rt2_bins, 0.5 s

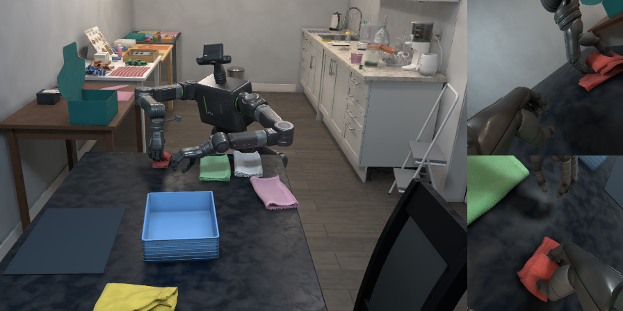R 542 35 794, -35 -31 -89, 66 60 -46, 25, tips 15 27 124, 21 67 126, 4 67 125, -13 67 122, -28 69 109. L 613 238 807, 34 -30 -89, -66 60 -45, 30, tips 15 -24 124, 21 -69 125, 4 -69 125, -12 -69 122, -28 -71 109. Base. Camera 1905 1647 1632, -71 -60 -37, -65 76 2

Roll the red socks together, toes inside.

0 140 139 128 133 123 128 184 128 128 128 128 128 128 128 128 128 128 128 128 128 128 128 128 128 128 128 128 128 176 128 128 128 128 128 128 128 128 128 128 128 128 128 128 128 128 128 128
